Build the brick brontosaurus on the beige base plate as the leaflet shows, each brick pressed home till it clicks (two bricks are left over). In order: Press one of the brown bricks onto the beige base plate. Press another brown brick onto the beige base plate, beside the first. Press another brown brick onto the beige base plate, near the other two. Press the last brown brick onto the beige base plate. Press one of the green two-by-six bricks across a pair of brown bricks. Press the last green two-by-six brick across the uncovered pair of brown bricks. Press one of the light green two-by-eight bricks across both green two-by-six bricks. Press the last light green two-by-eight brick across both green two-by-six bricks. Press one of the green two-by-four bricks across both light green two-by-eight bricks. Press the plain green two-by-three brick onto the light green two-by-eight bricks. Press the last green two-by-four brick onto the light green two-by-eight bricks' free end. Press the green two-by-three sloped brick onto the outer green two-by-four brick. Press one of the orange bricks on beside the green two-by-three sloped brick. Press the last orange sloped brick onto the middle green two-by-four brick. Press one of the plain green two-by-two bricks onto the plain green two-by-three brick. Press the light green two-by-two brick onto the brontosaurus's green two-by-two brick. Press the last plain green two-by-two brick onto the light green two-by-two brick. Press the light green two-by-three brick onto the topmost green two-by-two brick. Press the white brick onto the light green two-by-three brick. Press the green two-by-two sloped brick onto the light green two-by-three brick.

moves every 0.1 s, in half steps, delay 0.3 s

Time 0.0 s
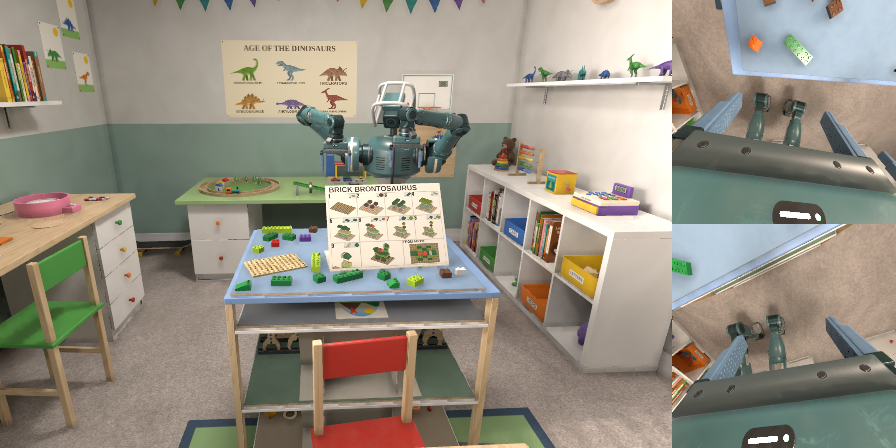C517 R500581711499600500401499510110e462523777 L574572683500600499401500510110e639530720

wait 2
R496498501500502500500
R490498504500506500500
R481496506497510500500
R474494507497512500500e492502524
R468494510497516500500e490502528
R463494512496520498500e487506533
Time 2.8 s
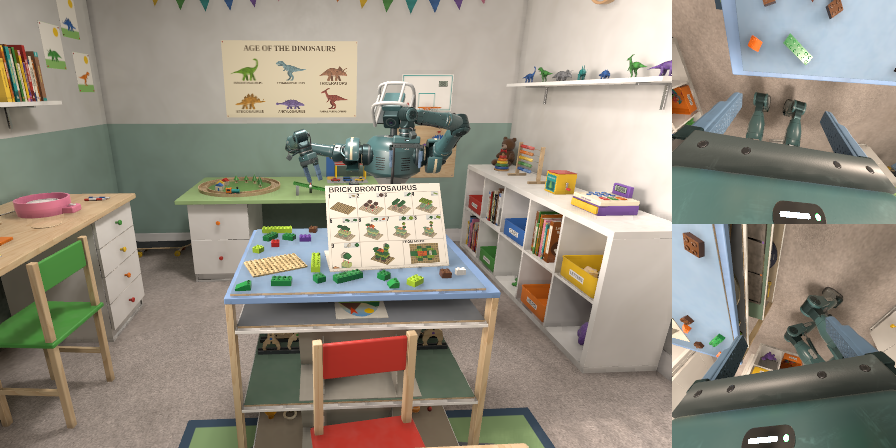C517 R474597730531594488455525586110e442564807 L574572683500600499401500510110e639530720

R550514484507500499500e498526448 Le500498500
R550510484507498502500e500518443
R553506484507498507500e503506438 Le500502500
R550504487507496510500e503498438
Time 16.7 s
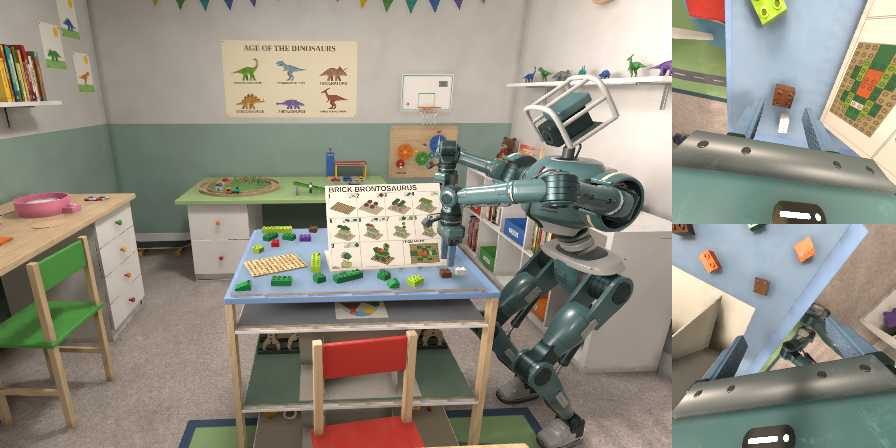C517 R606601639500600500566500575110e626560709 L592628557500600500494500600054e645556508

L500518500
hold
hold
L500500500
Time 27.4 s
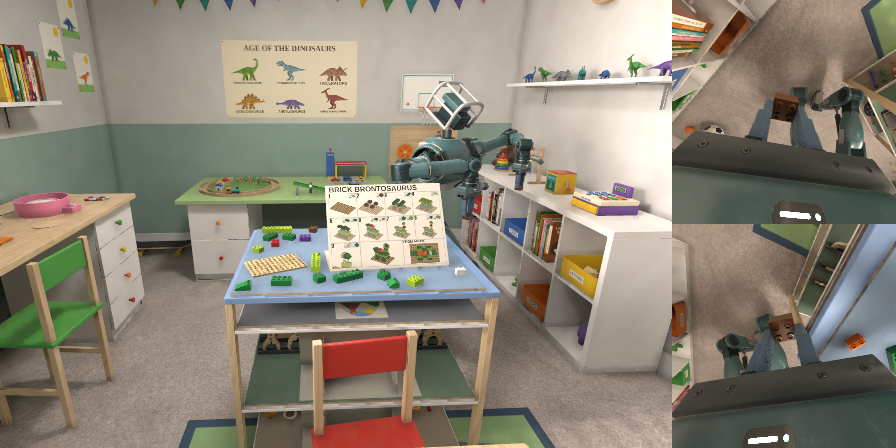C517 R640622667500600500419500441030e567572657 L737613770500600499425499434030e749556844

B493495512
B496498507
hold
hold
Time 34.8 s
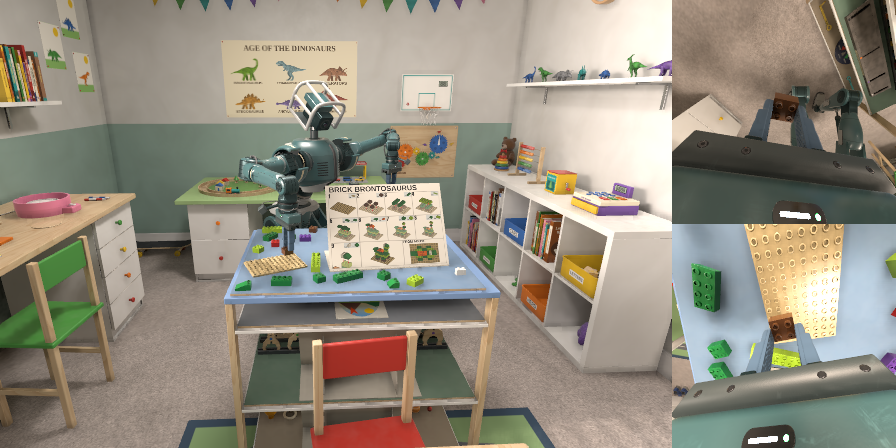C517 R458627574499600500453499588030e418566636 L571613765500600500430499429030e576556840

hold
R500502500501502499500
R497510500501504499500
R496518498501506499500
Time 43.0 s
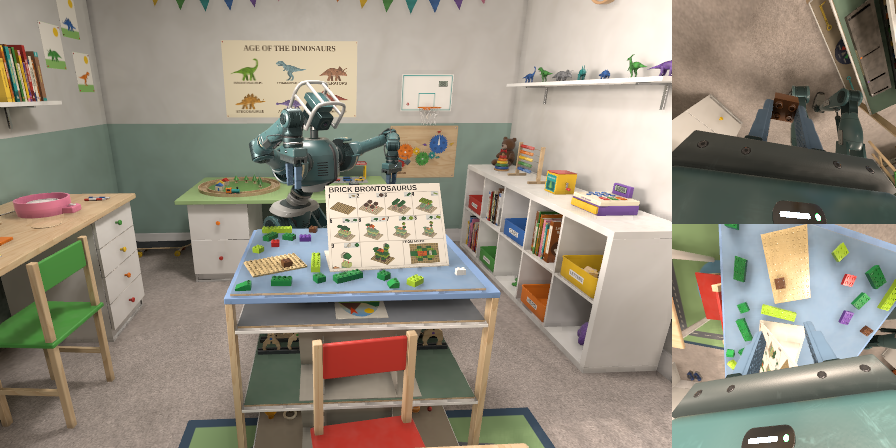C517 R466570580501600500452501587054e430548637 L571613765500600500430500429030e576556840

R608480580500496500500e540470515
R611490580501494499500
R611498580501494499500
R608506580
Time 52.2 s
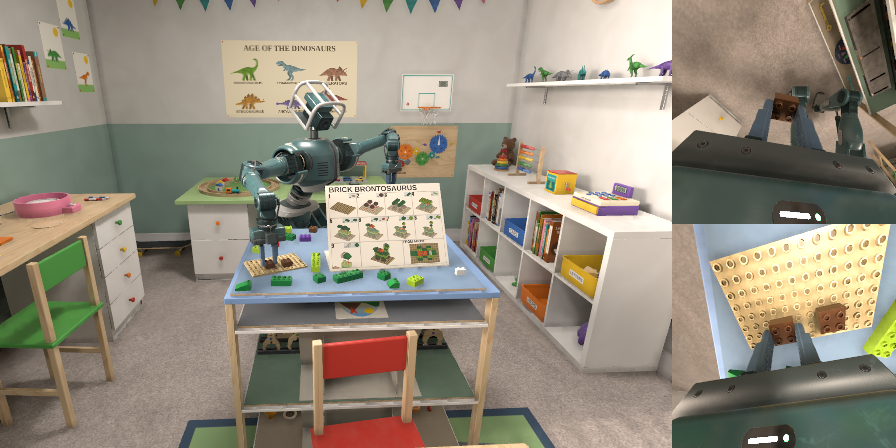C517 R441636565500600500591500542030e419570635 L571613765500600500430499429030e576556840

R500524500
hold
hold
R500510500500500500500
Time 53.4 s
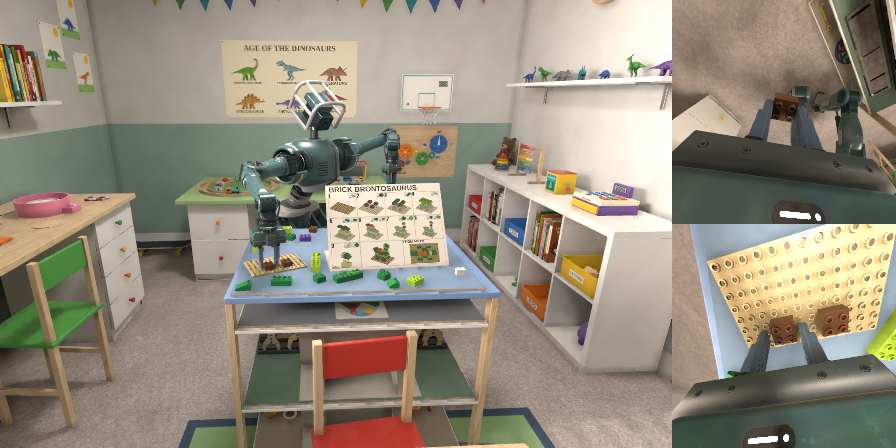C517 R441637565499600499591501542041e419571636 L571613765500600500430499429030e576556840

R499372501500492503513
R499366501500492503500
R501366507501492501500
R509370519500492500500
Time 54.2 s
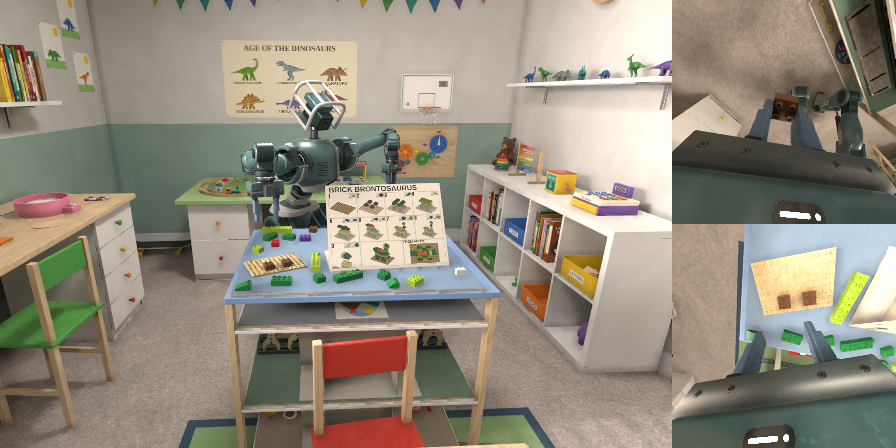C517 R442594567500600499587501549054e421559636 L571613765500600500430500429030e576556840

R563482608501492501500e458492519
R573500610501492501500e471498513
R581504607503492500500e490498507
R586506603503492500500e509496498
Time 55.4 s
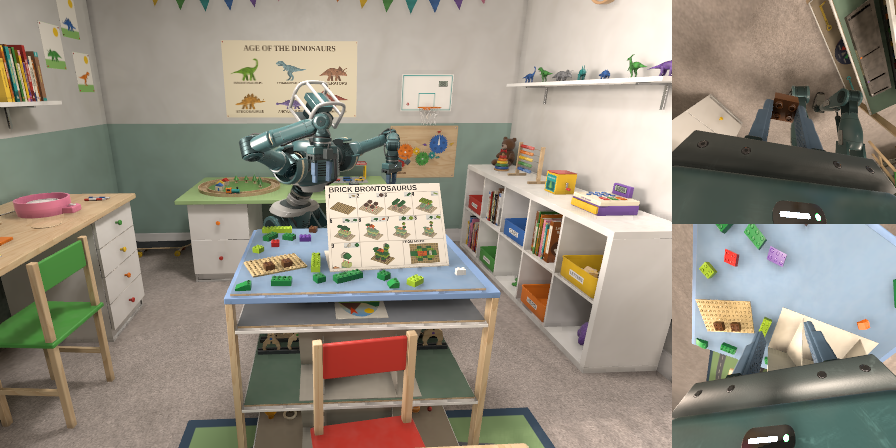C517 R489576624499600498576502565054e422545641 L571613765500600500430500429030e576556840

R611504580503492500500
R614504578501490499500
R615506573501490499500
R620506567501492499500
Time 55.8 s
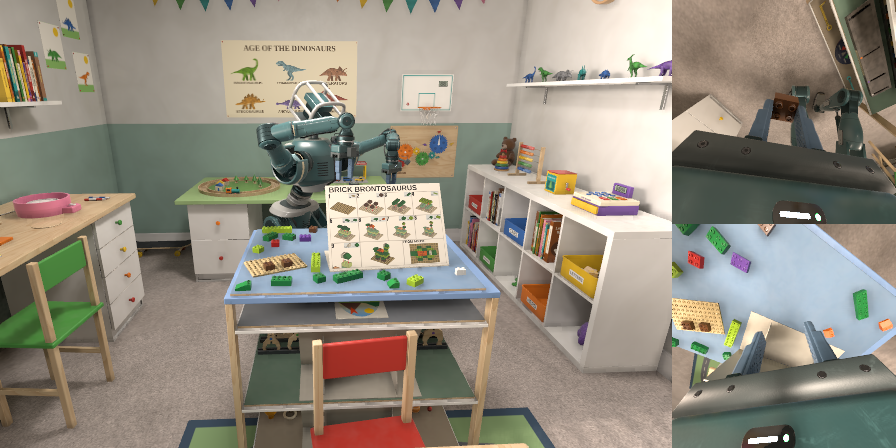C517 R511577642499600498571502570054e439535643 L571613765500600500430500429030e576556840

R625506557503492497500e618492547
R625518546503490497500
R621536536501490499500
R599572526501490499500
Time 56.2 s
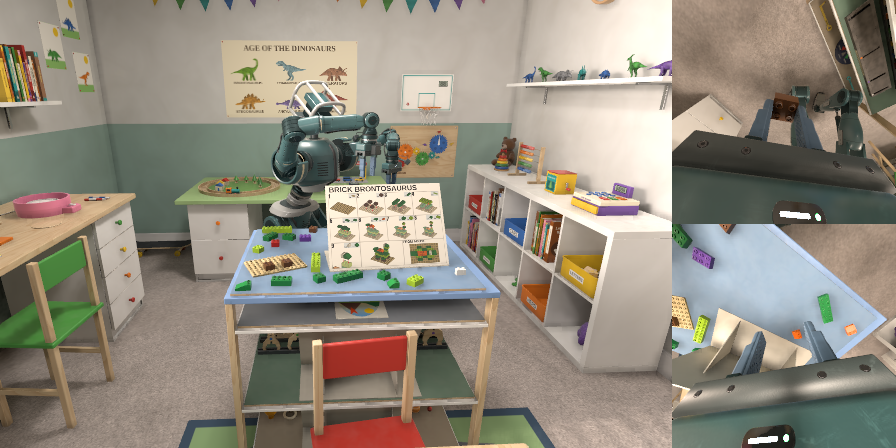C517 R535577657499600498567502574054e463529649 L571613765500600500430500429030e576556840

R573604518501492499500
R542624508501492499500
R521632502500490497500
R507634502500490497500e512550481
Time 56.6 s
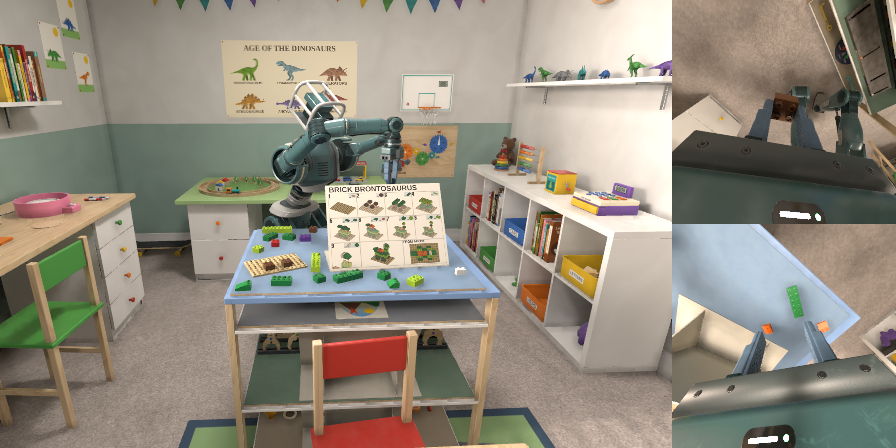C517 R559584664499600499561502579054e486533659 L571613765500600500430500429030e576556840

R501630501501492499500e512550484
R500610500501494499500e513546488
R501586499501494499500
R500548500
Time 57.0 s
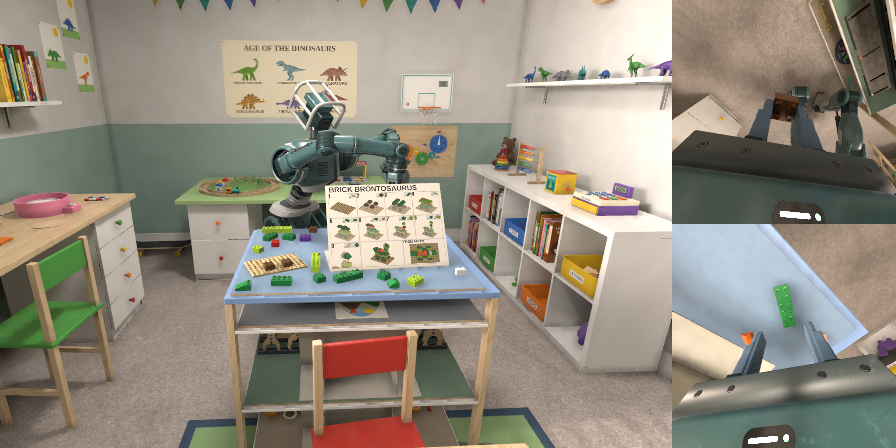C517 R565610665499600498556502583054e492545657 L571613765500600500430499429030e576556840

hold
R500500500
R500500500
R501502499
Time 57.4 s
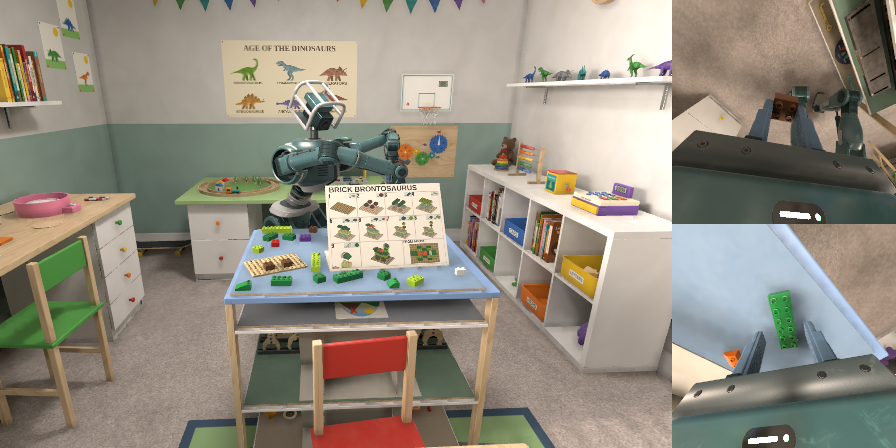C517 R565629665500600499553501585054e495553655 L571613765500600500430499429030e576556840

R503514497503504500500
R504528496504508499500
R504534499
R501532499
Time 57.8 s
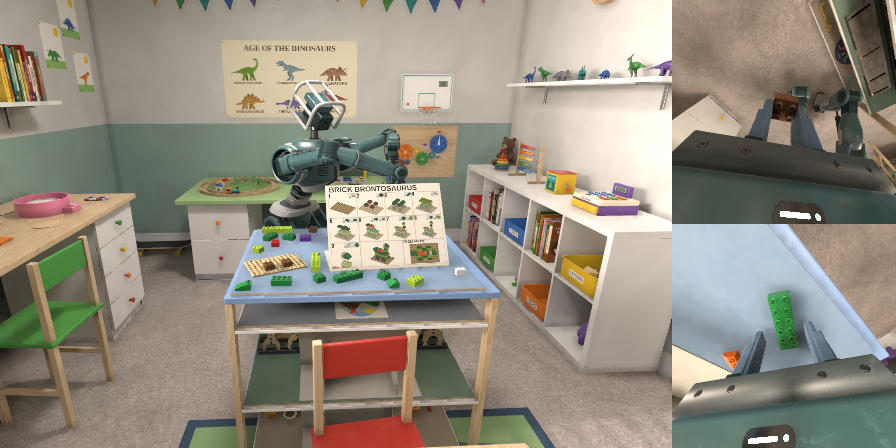C517 R565629665500600499553501585054e494553655 L571613765500600500430499429030e576556840

R500526500
R501518499
hold
hold
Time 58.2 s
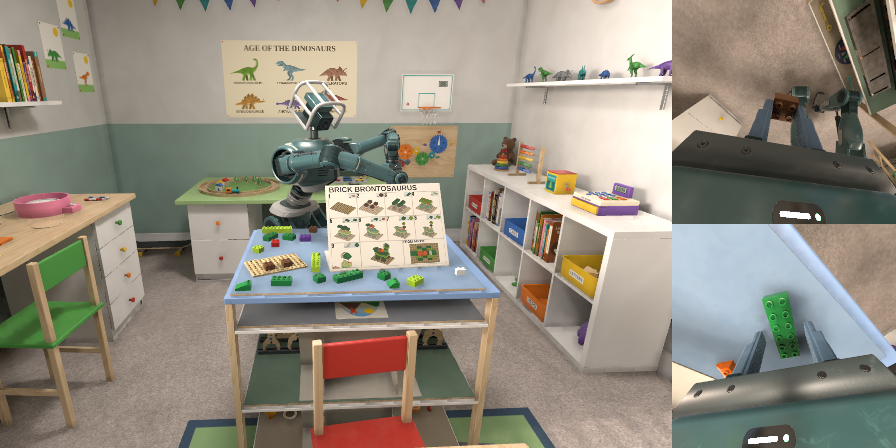C517 R565636664500600501556499583054e496557654 L571613765500600500430499429030e576556840

hold
R500500500500500500460
R500500500500502500460
R500500500500502500460
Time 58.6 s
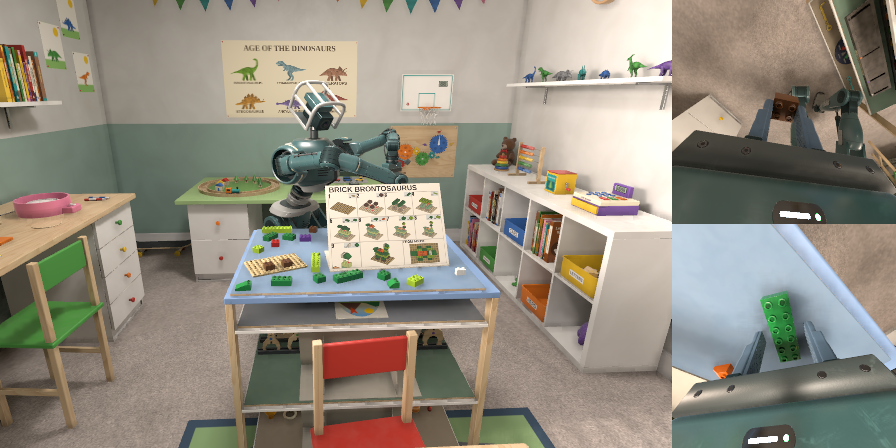C517 R566638664500600501556499583054e496558654 L571613765500600500430499429030e576556840

R499500501500500500461
hold
R500500500
R501480499
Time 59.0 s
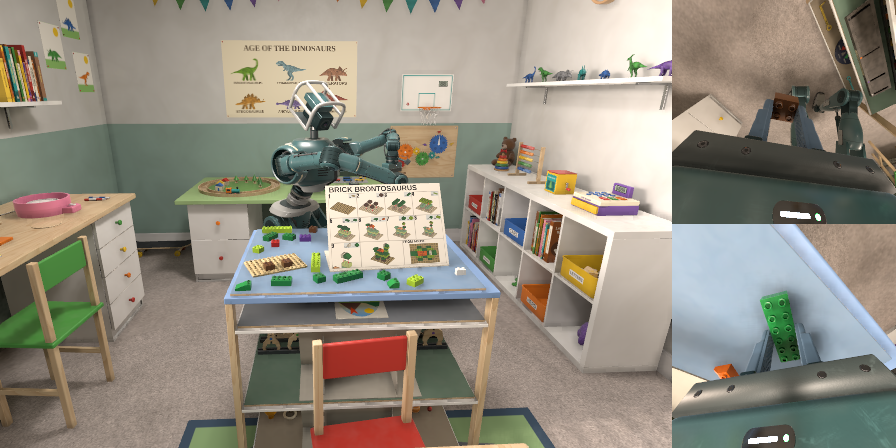C517 R566638664500600501557499582031e496558654 L571613765500600500430499429030e576556840

R500446500
R480426499500498500500
R443430497500494500500
R411446497499492501500
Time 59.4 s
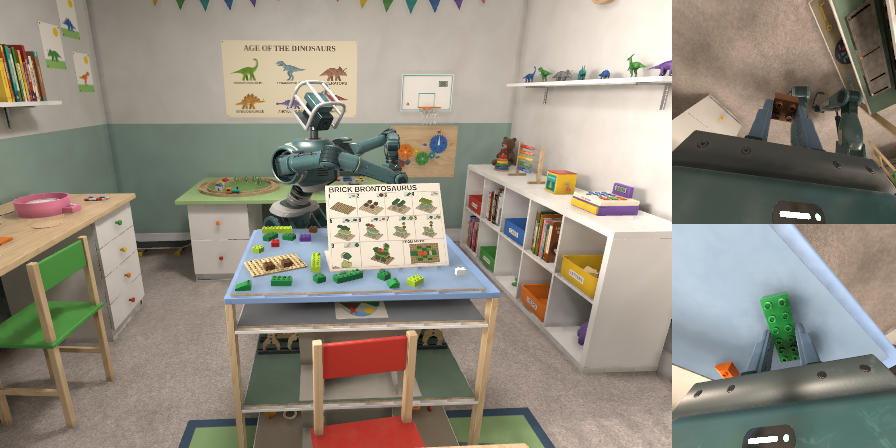C517 R566635664500600501556499583030e496557654 L571613765500600500430499429030e576556840

R391464496499492501500e407452460
R381476497500494503500
R378480497501494501500
R378482497500492503500
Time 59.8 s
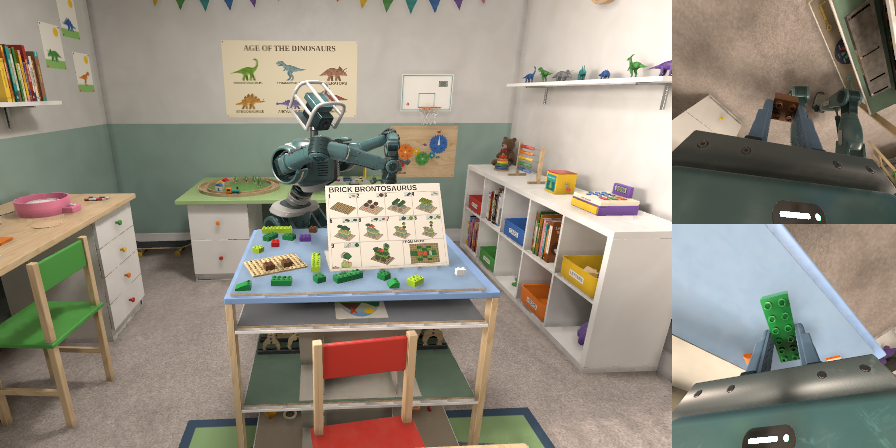C517 R553621664501600500553499585030e485548649 L571613765500600500430499429030e576556840

R381484497500492503500
R381484497500494503500
R380484499500494503500
R388486499500492503500e383534485
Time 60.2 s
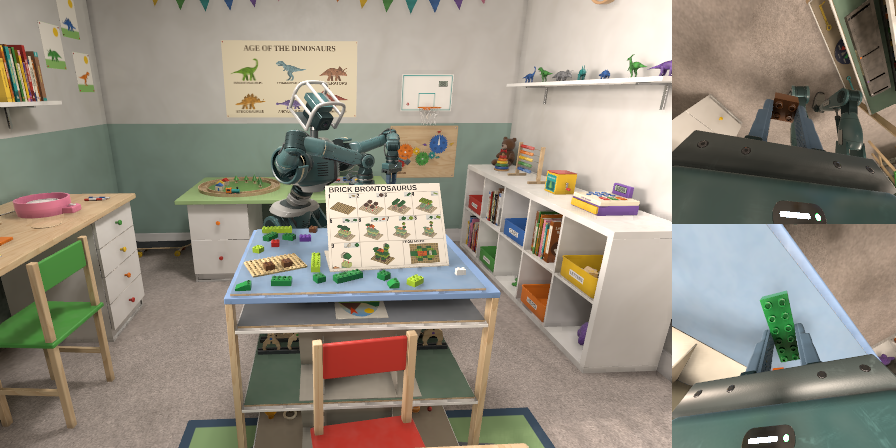C517 R527617664501600500548499588030e462542641 L571613765500600499430499429030e576556840

R401490498e397544491
R431494498499496501500
R467496500
R492500500
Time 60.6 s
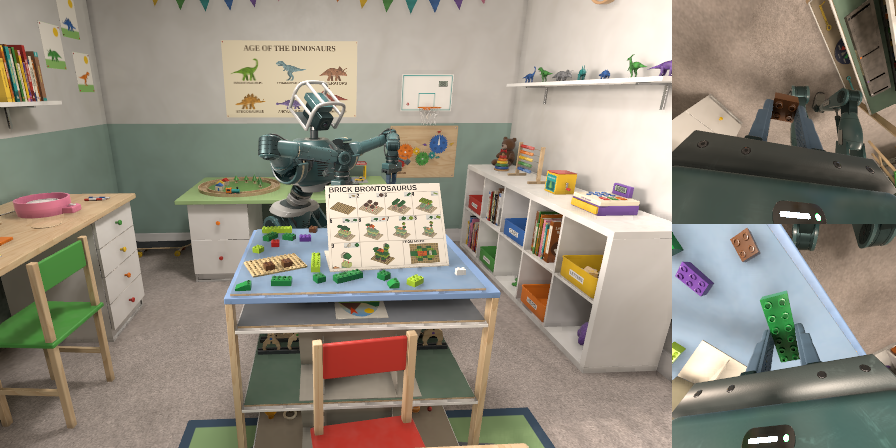C517 R504614664501600500544500590030e438545637 L571613765500600499430499429030e576556840

R500500500501500501500
hold
R500500500
B499500501
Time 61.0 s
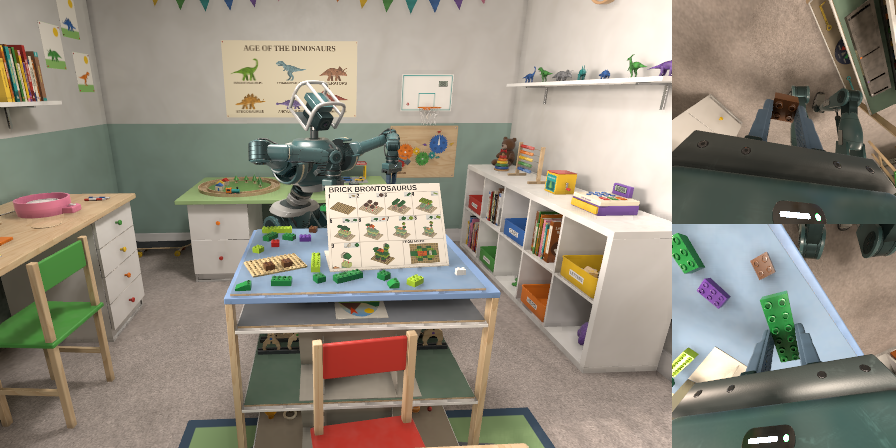C517 R497613664500600500543500590030e428550637 L571613765500600500430499429030e576556840

B495498505
B488495511
B481492517
B474489522
B468486527
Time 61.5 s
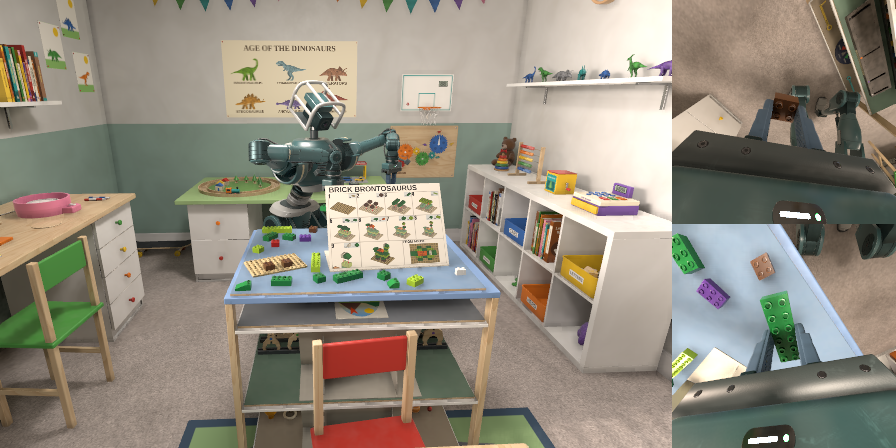C517 R497613665500600500542500591030e428550637 L570613766500600500430499429030e575556841

B463484532
B458482537
B453479541
B448477545
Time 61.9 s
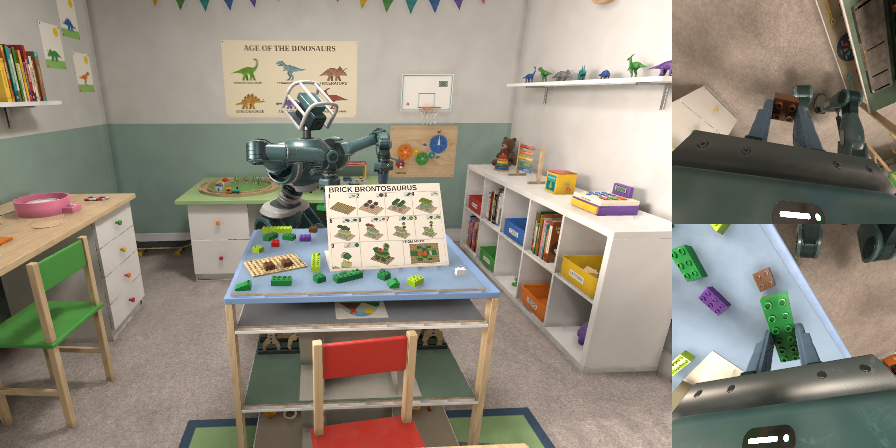C517 R492613669500600500537500593030e425550637 L559613774500600500434499424030e559556850

B445475549
B441473552
B438471554
B436470556
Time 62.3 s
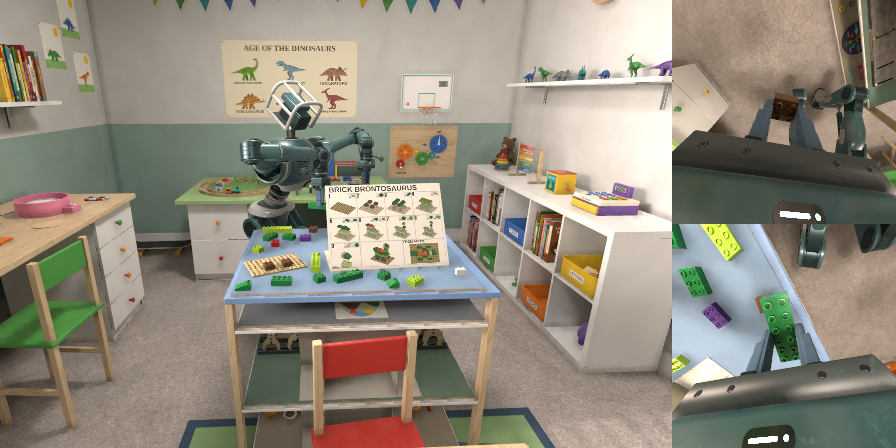C517 R482613677500600500525500597030e419550637 L536613789500600499444499417030e527556864

B435470558
B433469560
B433469560
B433468560
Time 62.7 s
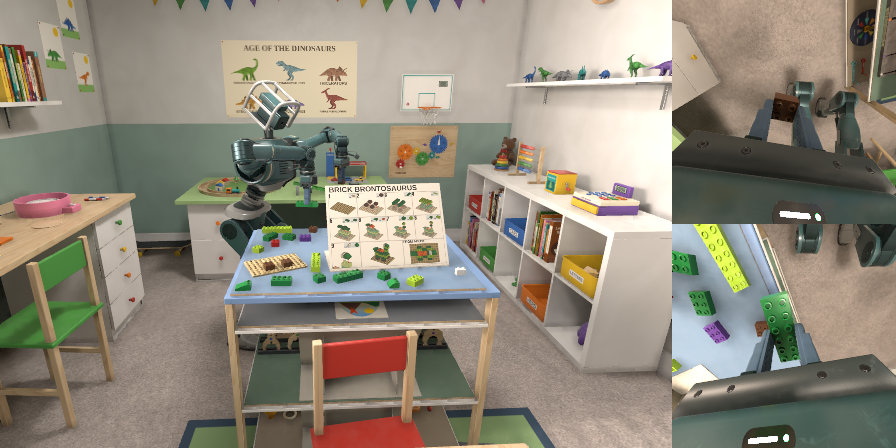C517 R467613685500600500509500600030e412550636 L502613805500600499458499409030e482556877

B434469558
B434470557
B437471556
B439472554
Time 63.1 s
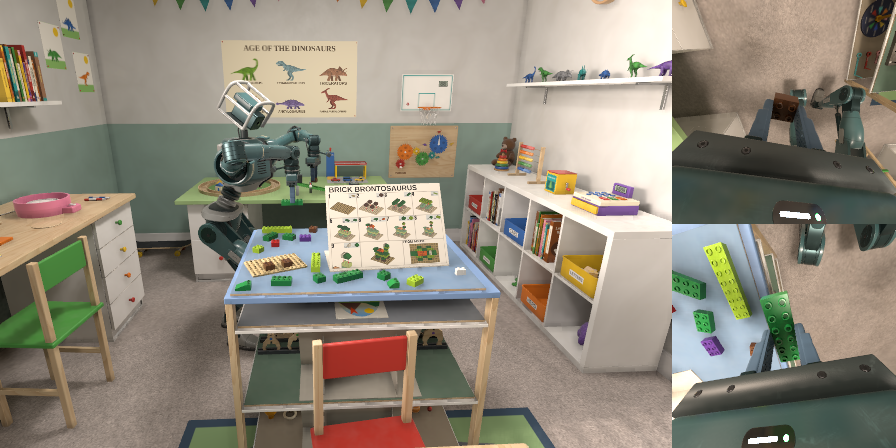C517 R450613691500600500492500600030e404550633 L463613815500600499474499403030e430556883

B442474551
B446476548
B451477544
B455479540
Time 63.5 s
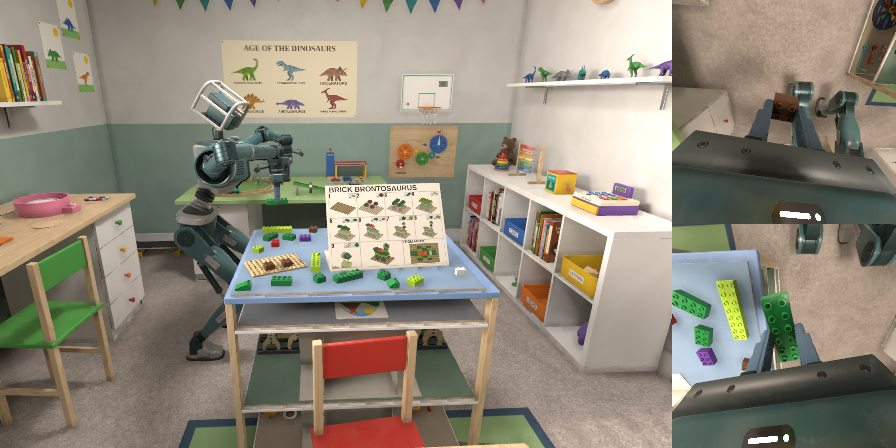C517 R432613694500600500475500597030e397550629 L425613819500600499491499400030e381556880

B460482535
B465485530
B471488525
B477491520
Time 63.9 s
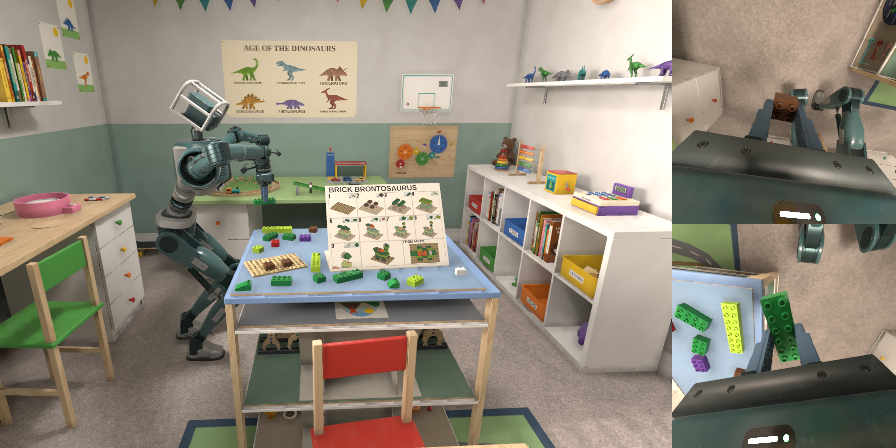C517 R419613694500600500463500593030e392550625 L395613817500600499504499400030e343556872

B483493515
B490496509
hold
B499500501
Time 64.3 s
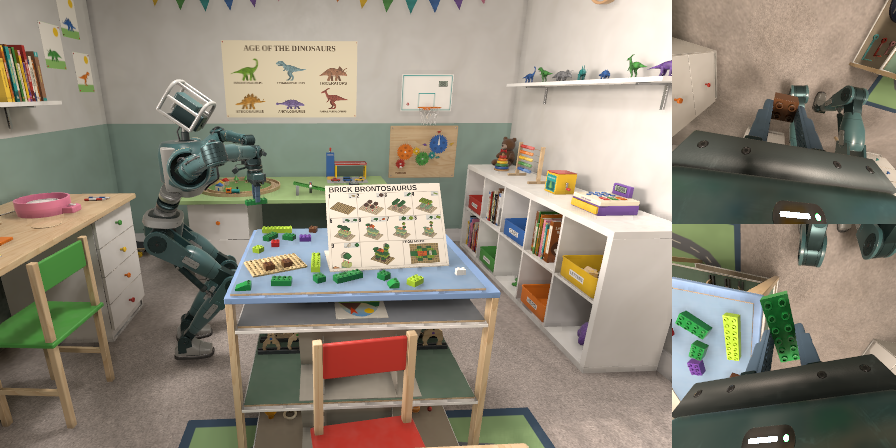C517 R410613694500600500456500590030e389550623 L377613814500600500512500401030e321556865

hold
B497499502
B496498503
B495498504
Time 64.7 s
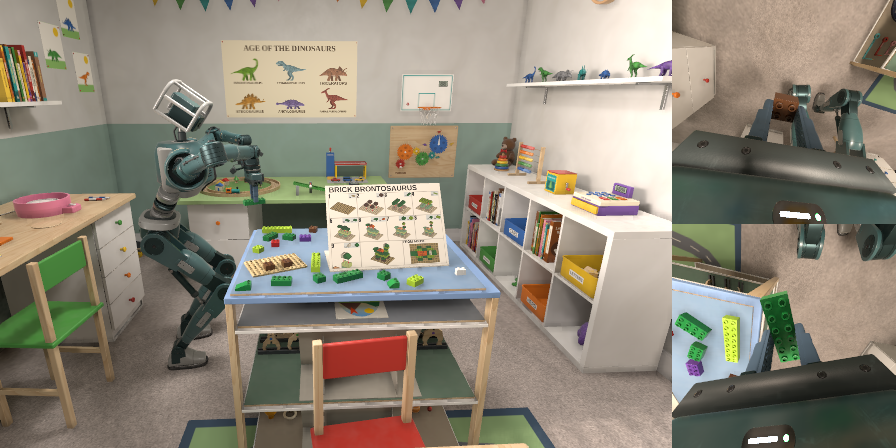C517 R409613694500600500454500589030e389550622 L374613813500600499514499401030e317556863

B495498504
B495498505
B494497505
B493497506
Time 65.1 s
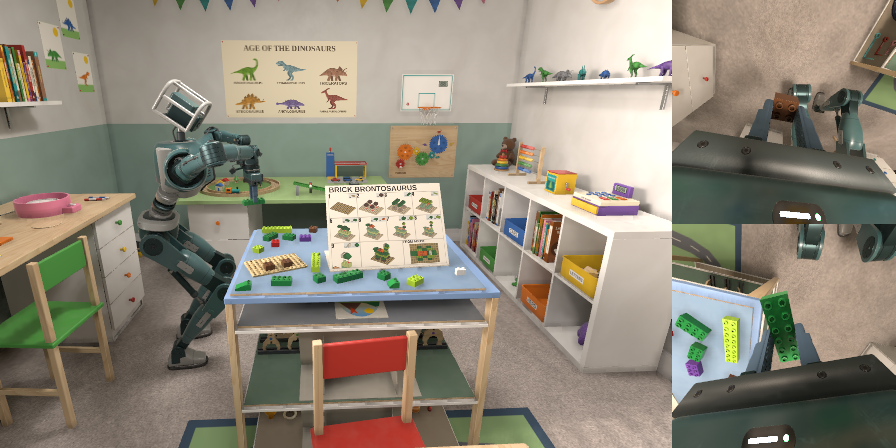C517 R408613693500600500453500588030e388550622 L372613813500600500514500401030e315556862

B492497507
B492497507
B491497507
B491496508
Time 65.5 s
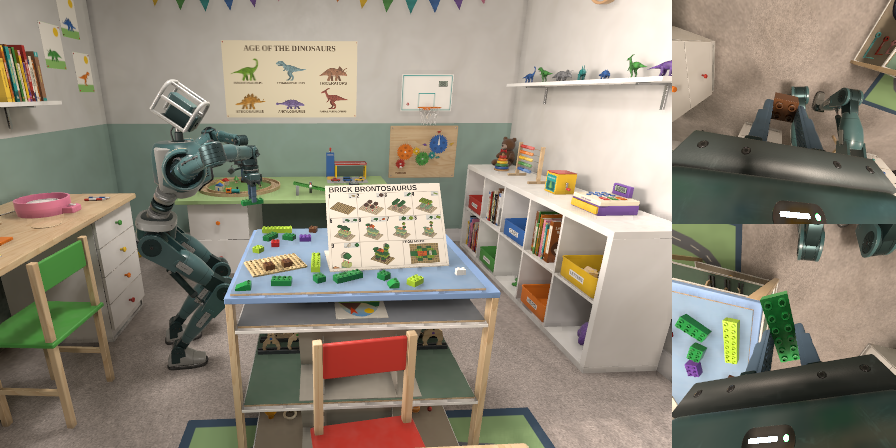C517 R406613693500600500452500588030e388550621 L369613812500600500516499401030e311556860

B491496509
B490496509
B490496508
B490496508
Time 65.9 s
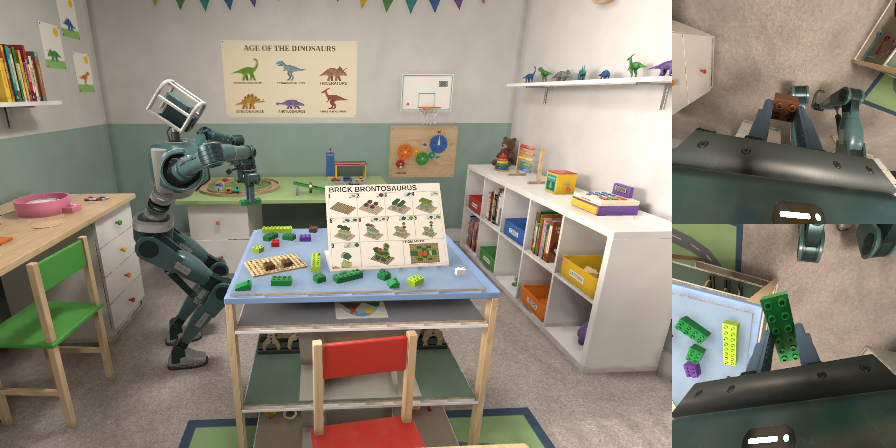C517 R404613693500600500450500587030e387550621 L363613811500600499518499402030e304556858

B490496509
B490496509
B490496509
B490496509
